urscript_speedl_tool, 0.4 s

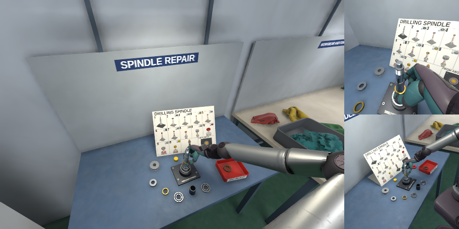R 78 647 467, -55 82 -19, -32 0 95, 18, tips 16 22 124, 15 66 125, 7 45 63, -10 43 56, -22 42 51. Base. Camera 765, 0 58 81, 100 0 0

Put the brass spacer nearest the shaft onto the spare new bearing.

speedl(in_tool([-0.033, 0.000, 0.047, 0.00, 0.00, 0.00]), a=5)
rq_move(248)
set_thumb([0.000, 0.003, 0.000])
set_index([-0.001, 0.003, 0.000])
set_middle([0.000, 0.000, 0.000])
set_ring([0.000, 0.000, 0.000])
set_little([0.000, 0.000, 0.000])
set_base([0.000, 0.000, 0.000])
